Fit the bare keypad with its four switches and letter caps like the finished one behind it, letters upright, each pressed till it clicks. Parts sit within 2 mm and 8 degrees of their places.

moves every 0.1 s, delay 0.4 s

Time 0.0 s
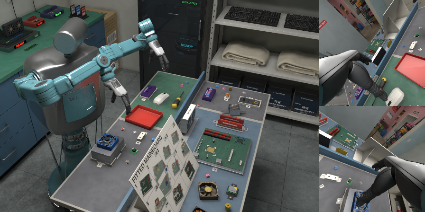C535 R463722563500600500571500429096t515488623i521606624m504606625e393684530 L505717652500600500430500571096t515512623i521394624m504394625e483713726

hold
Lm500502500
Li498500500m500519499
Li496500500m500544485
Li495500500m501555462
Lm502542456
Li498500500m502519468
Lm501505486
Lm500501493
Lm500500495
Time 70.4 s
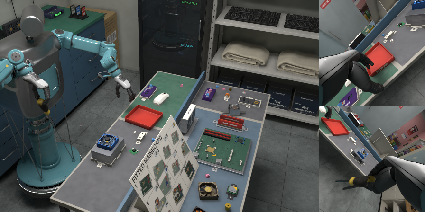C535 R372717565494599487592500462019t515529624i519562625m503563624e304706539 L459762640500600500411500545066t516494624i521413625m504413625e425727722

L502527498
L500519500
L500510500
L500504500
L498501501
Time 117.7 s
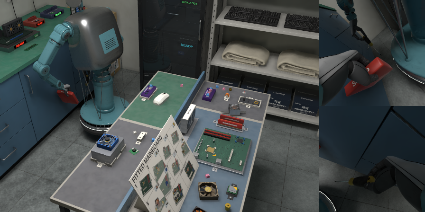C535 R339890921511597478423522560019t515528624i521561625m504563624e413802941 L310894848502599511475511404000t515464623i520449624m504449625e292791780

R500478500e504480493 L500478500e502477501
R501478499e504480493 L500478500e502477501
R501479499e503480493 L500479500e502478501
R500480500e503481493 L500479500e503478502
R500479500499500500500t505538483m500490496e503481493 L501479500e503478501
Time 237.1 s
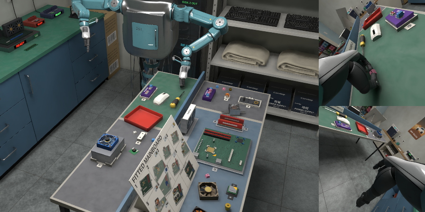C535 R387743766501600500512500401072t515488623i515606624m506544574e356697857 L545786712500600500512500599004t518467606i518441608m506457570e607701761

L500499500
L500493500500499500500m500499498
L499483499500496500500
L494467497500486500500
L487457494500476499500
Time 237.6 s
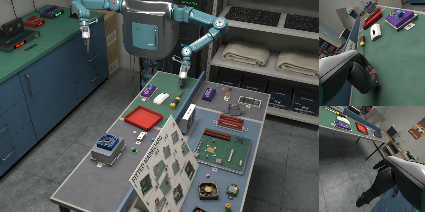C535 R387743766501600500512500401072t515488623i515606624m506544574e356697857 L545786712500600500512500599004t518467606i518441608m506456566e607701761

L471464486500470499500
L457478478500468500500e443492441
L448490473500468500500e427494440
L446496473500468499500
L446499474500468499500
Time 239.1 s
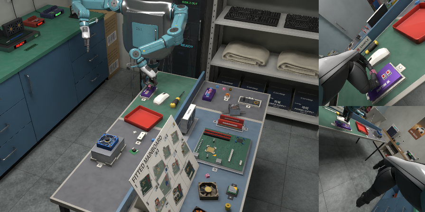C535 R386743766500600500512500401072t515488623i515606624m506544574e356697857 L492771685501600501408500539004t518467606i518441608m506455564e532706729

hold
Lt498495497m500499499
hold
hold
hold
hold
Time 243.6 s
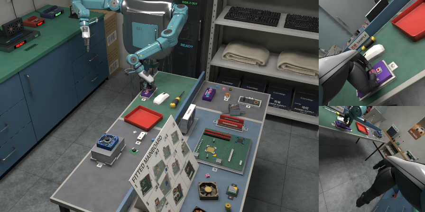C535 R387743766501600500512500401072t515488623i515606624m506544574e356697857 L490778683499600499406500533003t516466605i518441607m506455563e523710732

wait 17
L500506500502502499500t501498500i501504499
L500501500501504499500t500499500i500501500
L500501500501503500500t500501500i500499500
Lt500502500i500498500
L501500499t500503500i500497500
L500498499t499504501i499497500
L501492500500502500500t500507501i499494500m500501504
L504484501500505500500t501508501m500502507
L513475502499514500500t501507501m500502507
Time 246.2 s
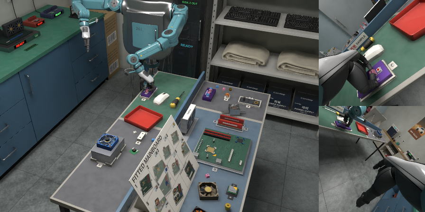C535 R387743766501600500512500401072t515488623i515606624m506544574e356697857 L490778683500600500407500536004t516467605i518440608m506455563e524710731

L524469505500525500500t501505500m500501507
L535469507500531500500
L541472508501533501500t500499498m500500503e573472501
L543477510501533500500t499497498
L545482511501534500500
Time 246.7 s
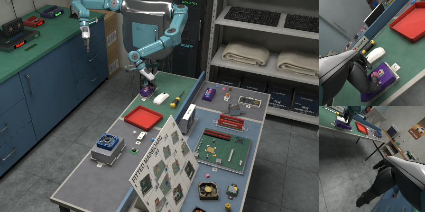C535 R386743766501600500512500401072t515488623i515606624m506544574e356697857 L492773684500600500411500545017t518477608i517434608m506457569e531706729

L547489511501534500500t498496499
L549493511501534500500m500499501
L549497511500533500500t499497499
L549498511500533500500t499497498
L550500511501534499500t499497498
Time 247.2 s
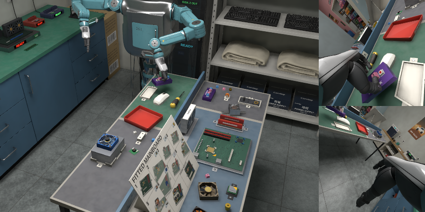C535 R386743766501600500512500401072t515488623i515606624m506544574e356697857 L514759688500600500452500588017t518477607i517433608m506457573e570694732

L549500511501534499500
L546499510501532500500
L543499509500530500500
L542499508500529500500
L541500508500528499500
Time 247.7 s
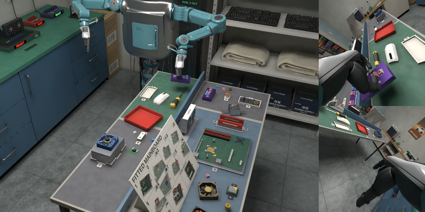C535 R387743766501600500512500401072t515488623i515606624m506544574e356697857 L537758694500600500506500600015t517475607i517433608m506456574e604695757

L541499509500529499500t500499499
L543500510500531499500
L545501510500533500500
L545506510501534500500
L544512510501535500500
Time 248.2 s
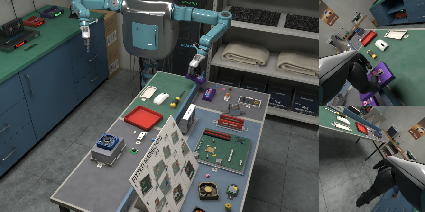C535 R387743766501600500512500401072t515488623i515606624m506544574e356697857 L563758699500600501562500578014t517474606i517433608m506456574e615697778

L541520510500535500500
L537526510500534500500
L529526508501528499500
L520522505501520499500
L513517503500511499500
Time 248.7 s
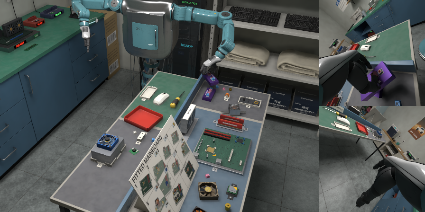C535 R387743766501600500512500401072t515488623i515606624m506544574e356697857 L587761705499600500595500530014t517474606i517433608m506456574e615698777

L509513503
L505508503t502502502
hold
L500502501502501499500t505503503
hold
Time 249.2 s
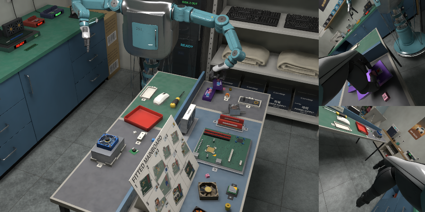C535 R387743766501600500512500401072t515488623i515606624m506544574e356697857 L601772708499600500599501489013t516472605i517433608m506456574e609699764

L500500500501500499500
L500501500t503502501
hold
hold
L500500500t504502502
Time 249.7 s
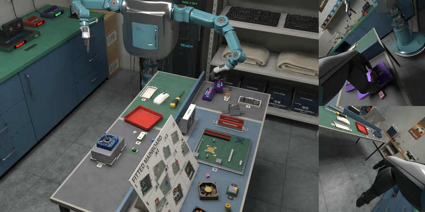C535 R387743766501600500512500401072t515488623i515606624m506544574e356697857 L602774708499600500599501487014t516473606i517433608m506456574e608700763

hold
hold
hold
hold
hold
hold
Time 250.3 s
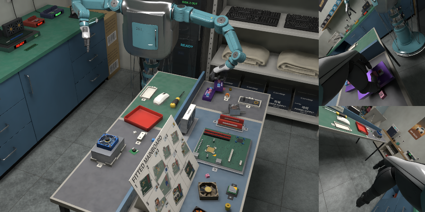C535 R387743766501600500512500401072t515488623i515606624m506544574e356697857 L602774708500600500599500487014t517474606i517433608m506456574e608700763

hold
Lt504503501
hold
hold
hold
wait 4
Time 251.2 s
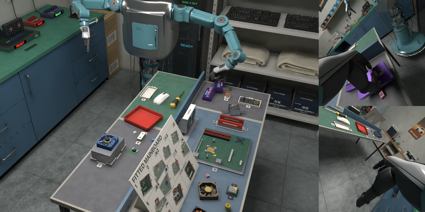C535 R386743766501600500512500401072t515488623i515606624m506544574e356697857 L602774708500600500599500487015t517474606i517433608m506456574e608700763

hold
Lt503501502
hold
hold
hold
Lt503502501
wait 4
Lt503503501
hold
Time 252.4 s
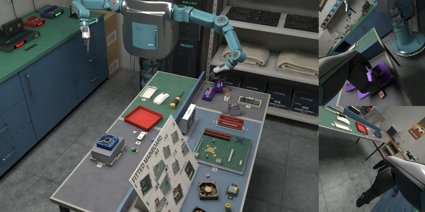C535 R387743766501600500512500401072t515488623i515606624m506544574e356697857 L602774708500600500599500487014t517474607i517433608m506456574e608700763

hold
hold
hold
hold
Lt502502501
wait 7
Lt502501501
hold
Lt501501501
hold
hold
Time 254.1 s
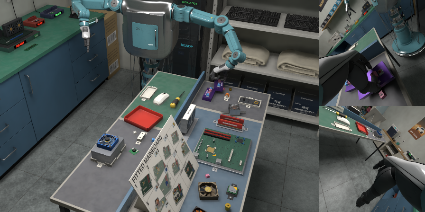C535 R387743766501600500512500401072t515488623i515606624m506544574e356697857 L602774708500600500599500487015t517474606i517433608m506456574e608700763

hold
Lt501502500
hold
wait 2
Lt501501501
Lt501500500
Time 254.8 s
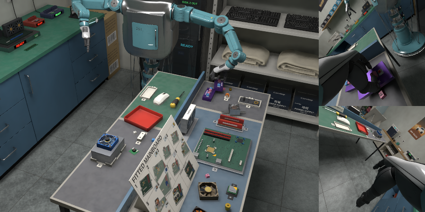C535 R387743766501600500512500401072t515488623i515606624m506544574e356697857 L602774708500600500599500487015t516474606i517433608m506456574e608700763

hold
hold
hold
Lt502500500
hold
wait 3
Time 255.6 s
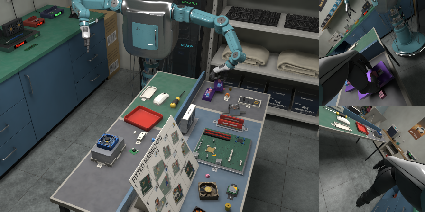C535 R387743766501600500512500401072t515488623i515606624m506544574e356697857 L602774708500600500599500487015t516474605i517433608m506456574e608700763

hold
hold
hold
hold
hold
hold
Lt502500500
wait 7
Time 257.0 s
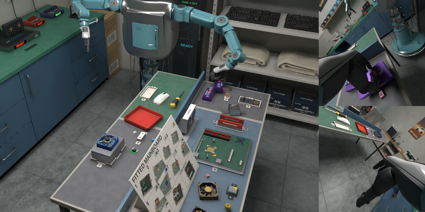C535 R387743766501600500512500401072t515488623i515606624m506544574e356697857 L602774708500600500599500487014t517474605i517433608m506456574e608700763

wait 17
Lt502501501
hold
hold
hold
hold
hold
hold
hold
hold
Lt502500501
hold
hold
hold
hold
hold
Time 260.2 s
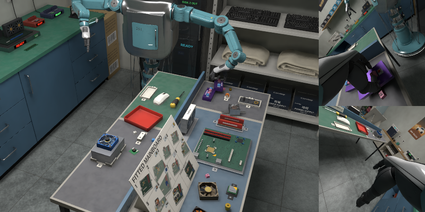C535 R387743766501600500512500401072t515488623i515606624m506544574e356697857 L602774708500600500599500487014t517474605i517433608m506456574e608700763

Lt502501501
hold
hold
hold
Lt502502501
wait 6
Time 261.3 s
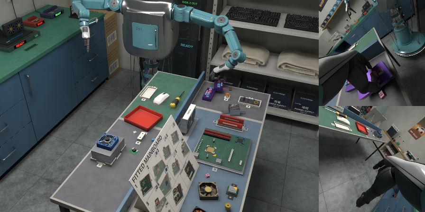C535 R387743766501600500512500401072t515488623i515606624m506544574e356697857 L602774708500600500599500487014t517474605i517433608m506456574e608700763

hold
hold
Lt501501500
hold
Lt501500500
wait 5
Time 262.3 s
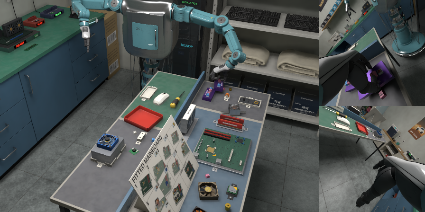C535 R387743766501600500512500401072t515488623i515606624m506544574e356697857 L602774708500600500599500487015t516474605i517433608m506456574e608700763

hold
hold
hold
hold
Lt502500500
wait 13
Lt502501501
hold
hold
hold
hold
hold
hold
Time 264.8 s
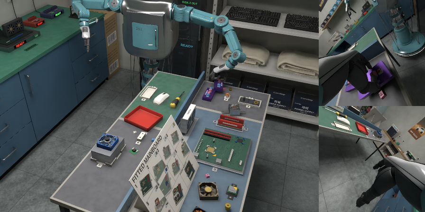C535 R387743766501600500512500401072t515488623i515606624m506544574e356697857 L602774708500600500599500487014t517474605i517433608m506456574e608700763

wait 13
Lt502500500
hold
hold
hold
hold
hold
Lt502500501
hold
hold
Lt501501501
hold
hold
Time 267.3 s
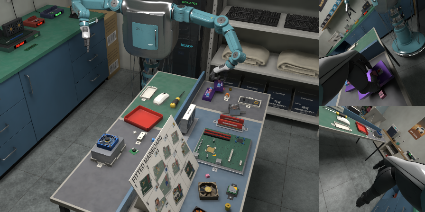C535 R387743766501600500512500401072t515488623i515606624m506544574e356697857 L602774708500600500599500487014t517473605i517433608m506456574e608700763

hold
Lt502501501
L500499500
L500495500500500499500t502502501
L500487500500499498500
L500476500500498496500
L498467500500498495500
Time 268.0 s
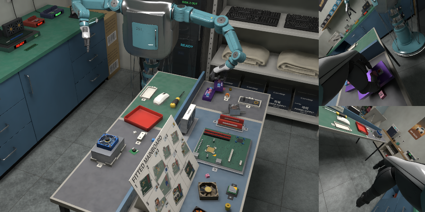C535 R387743766501600500512500401072t515488623i515606624m506544574e356697857 L602774708500600500599500487014t517473605i517433608m506456574e608700763

L497462499499497495500t499499499
L494462499499495495500t498498499
L488467497499491495500t498498498
L481475496500487496500t498497498
L476485496500484498500t498498498
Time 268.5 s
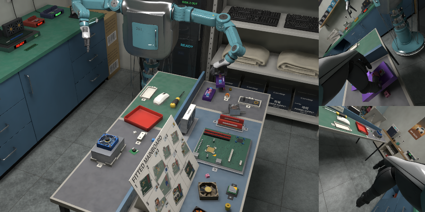C535 R387743766501600500512500401072t515488623i515606624m506544574e356697857 L602763708505600499599495490017t519476607i517433608m506456574e611698768

L475494496500483500500
L475498495499483500500t498498499
L475498495499483500500
L474498495500483500500
L474498495500483501500
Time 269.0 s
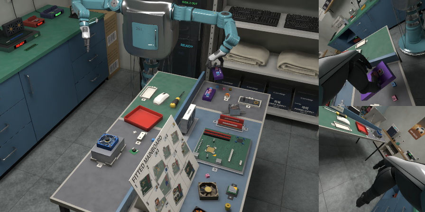C535 R387743766501600500512500401072t515488623i515606624m506544574e356697857 L594751707512599501599488511015t517474606i517433608m506456574e614696775

L474498495499483501500
L475499496499483500500t500500499
L475499496500483500500
L475498495500483500500
L475498495500483500500t500500499
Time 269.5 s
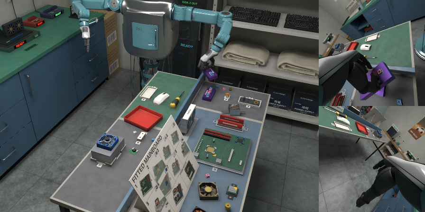C535 R387743766501600500512500401072t515488623i515606624m506544574e356697857 L580750704511599505590488541014t516473606i517433608m506456574e615696777

L475498495500483500500
L475498496500483500500
L474498496499483500500
L474499495499483500500
L474498495500483500500t500499499
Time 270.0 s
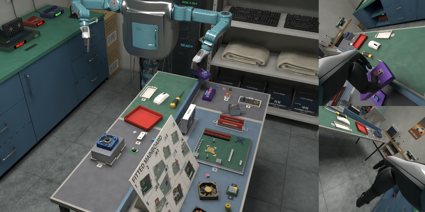C535 R387743766501600500512500401072t515488623i515606624m506544574e356697857 L568750702510599508575488565014t517474606i517433608m506456574e615696776

Re499500500 L475498496500482500500e490493482
L475498496500482500500
L475498495499483500500
L476500495500483500500
L477499495500483500500e484493477
